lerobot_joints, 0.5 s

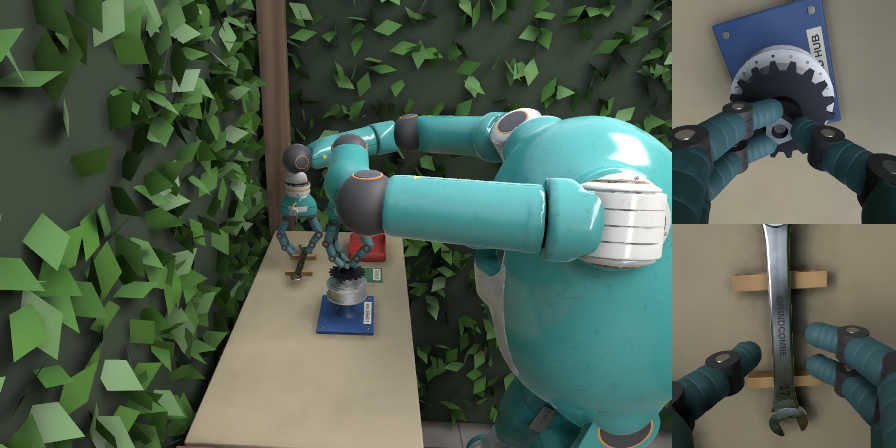R joints 68 67 -59 81 -96 83 -152, 528 -364 57, 0 1 -100, 100 -1 0, 28, tips 0 -23 145, 12 22 147, -12 22 147. L joints 103 11 -74 79 -92 90 -110, 396 -139 136, 1 1 -100, -95 31 -1, 6, tips 0 12 145, 12 -9 147, -12 -12 146. Torso joints 469. Base. Camera 355 895 652, 6 -92 -39, -100 -6 -1
{"right_j1.pos": 68.5, "right_j2.pos": 66.9, "right_j3.pos": -58.9, "right_j4.pos": 80.7, "right_j5.pos": -95.6, "right_j6.pos": 82.8, "right_j7.pos": -151.7, "right_grip.pos": 22, "right_thumb_x.pos": 0.0, "right_thumb_y.pos": -23.2, "right_thumb_z.pos": 145.3, "right_index_x.pos": 11.5, "right_index_y.pos": 21.5, "right_index_z.pos": 146.6, "right_middle_x.pos": -11.5, "right_middle_y.pos": 22.0, "right_middle_z.pos": 146.7, "left_j1.pos": 102.6, "left_j2.pos": 11.4, "left_j3.pos": -73.7, "left_j4.pos": 79.3, "left_j5.pos": -92.1, "left_j6.pos": 89.9, "left_j7.pos": -109.7, "left_grip.pos": 5, "left_thumb_x.pos": 0.0, "left_thumb_y.pos": 12.4, "left_thumb_z.pos": 144.9, "left_index_x.pos": 11.5, "left_index_y.pos": -9.0, "left_index_z.pos": 147.0, "left_middle_x.pos": -11.5, "left_middle_y.pos": -11.8, "left_middle_z.pos": 145.7, "t1.pos": 468.7, "forward.pos": 0.0, "left.pos": 0.0, "turn_left.pos": 0.0}

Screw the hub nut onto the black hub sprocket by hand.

{"right_j1.pos": 68.5, "right_j2.pos": 66.8, "right_j3.pos": -58.9, "right_j4.pos": 80.6, "right_j5.pos": -95.6, "right_j6.pos": 82.8, "right_j7.pos": -151.7, "right_grip.pos": 22, "right_thumb_x.pos": 0.0, "right_thumb_y.pos": -23.8, "right_thumb_z.pos": 145.2, "right_index_x.pos": 11.5, "right_index_y.pos": 21.4, "right_index_z.pos": 146.5, "right_middle_x.pos": -11.5, "right_middle_y.pos": 21.7, "right_middle_z.pos": 146.7, "left_j1.pos": 102.8, "left_j2.pos": 12.1, "left_j3.pos": -74.3, "left_j4.pos": 79.9, "left_j5.pos": -91.7, "left_j6.pos": 89.1, "left_j7.pos": -148.3, "left_grip.pos": 3, "left_thumb_x.pos": 0.0, "left_thumb_y.pos": 12.9, "left_thumb_z.pos": 144.9, "left_index_x.pos": 11.5, "left_index_y.pos": -9.2, "left_index_z.pos": 147.0, "left_middle_x.pos": -11.5, "left_middle_y.pos": -12.0, "left_middle_z.pos": 145.8, "t1.pos": 468.8, "forward.pos": 0.0, "left.pos": 0.2, "turn_left.pos": 0.0}
